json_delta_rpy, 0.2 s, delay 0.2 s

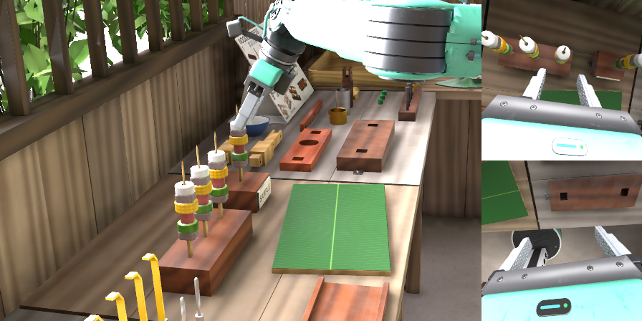R 472 -381 309, 0 0 -100, 0 -100 0, 110. L 707 74 257, 49 -6 -87, -12 -99 0, 54. Camera 476 1330 608, 18 -93 -32, -98 -17 -6

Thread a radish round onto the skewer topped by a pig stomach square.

{"left": {"position": {"x": 2.6, "y": 14.0, "z": -7.7}, "grip": 0.47}}
